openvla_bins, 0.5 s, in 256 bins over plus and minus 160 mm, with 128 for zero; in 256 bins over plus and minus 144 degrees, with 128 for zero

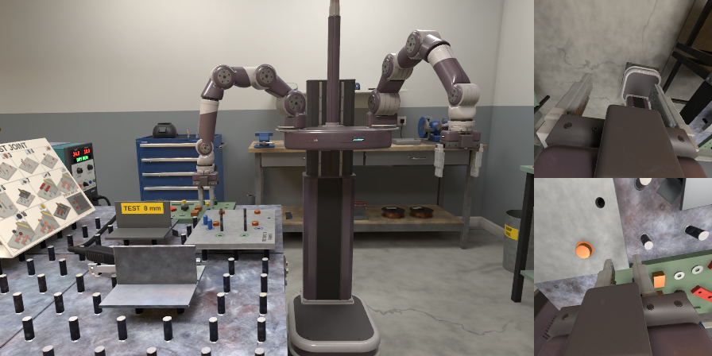R -240 100 1444, 1 98 18, -100 1 3, 31. L 563 -17 1073, 1 98 20, -100 1 3, 94. Base. Camera 481, -2 -98 -19

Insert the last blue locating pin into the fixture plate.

119 129 198 128 128 128 92 128 128 128 128 128 128 255 128 128 128
